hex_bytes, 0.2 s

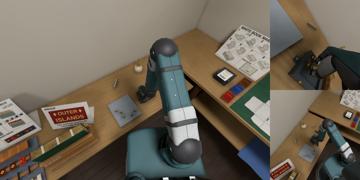R 78 865 502, 25 96 8, -53 7 84, 6, tips 15 32 124, 15 62 126, 7 44 67. Base. Head -2 58. Camera 923, 0 85 53, 100 0 0

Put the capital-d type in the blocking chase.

7FA7FF7E8800800800DEF8037C98007F884180180080080C800800800800800
